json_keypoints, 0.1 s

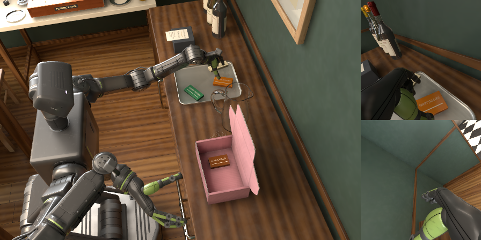R 388 -367 395, 100 -3 -9, -5 -94 -33, 96, tips 15 -12 123, 21 106 124, 4 106 125, -13 107 122, -28 104 102. L 667 385 86, 40 -17 -90, -41 -91 -1, 52, tips 15 -1 124, 15 -93 126, 6 -44 74, -10 -41 66, -21 -39 60. Base. Camera 384 -753 1243, 4 60 -80, 99 -14 -6
{"right": {"points": [268.4, -363.8, 406.1, 391.0, -312.2, 414.7, 384.8, -421.4, 376.0], "thumb": [14.9, -12.0, 123.1], "index": [21.1, 105.6, 124.2], "middle": [3.9, 106.3, 125.3], "ring": [-12.5, 106.7, 121.6], "little": [-28.2, 104.4, 102.2]}, "left": {"points": [619.5, 405.4, 194.2, 652.4, 352.3, 85.6, 681.8, 418.1, 86.3], "thumb": [14.8, -1.0, 124.3], "index": [14.9, -92.6, 125.5], "middle": [6.2, -43.7, 74.1], "ring": [-9.7, -40.7, 66.3], "little": [-21.0, -38.7, 59.6]}, "base": [0.0, 0.0, 0.000]}

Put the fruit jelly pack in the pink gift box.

{"right": {"points": [268.5, -363.7, 405.9, 391.1, -312.2, 414.6, 384.8, -421.4, 376.0]}, "left": {"points": [623.0, 401.0, 169.0, 656.2, 348.3, 60.4, 685.0, 414.3, 61.0], "index": [14.9, -92.7, 125.5], "middle": [6.2, -43.8, 73.6], "ring": [-9.8, -40.7, 66.4], "little": [-20.8, -38.7, 59.7]}, "base": [0.0, 0.2, 0.000]}
